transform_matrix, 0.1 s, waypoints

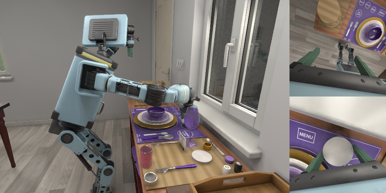R 648 -267 48, 16 7 -98, 39 -92 0, 93. L 355 246 470, 0 0 -100, 0 -100 0, 110. Base. Camera 79 -1151 524, 27 92 -29, 96 -28 -1
right matrix: 0.907 0.390 0.158 0.648 0.384 -0.921 0.071 -0.267 0.173 -0.004 -0.985 0.048; gripper: 0.093
left matrix: 1.000 0.000 -0.002 0.355 0.000 -1.000 -0.003 0.246 -0.002 0.003 -1.000 0.470; gripper: 0.110
base: 0.000 0.000 0.000

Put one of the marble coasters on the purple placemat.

right matrix: 0.906 0.391 0.161 0.648 0.384 -0.920 0.072 -0.266 0.176 -0.003 -0.984 0.021; gripper: 0.082
left matrix: 1.000 0.001 0.001 0.354 0.001 -1.000 -0.003 0.246 0.001 0.003 -1.000 0.469
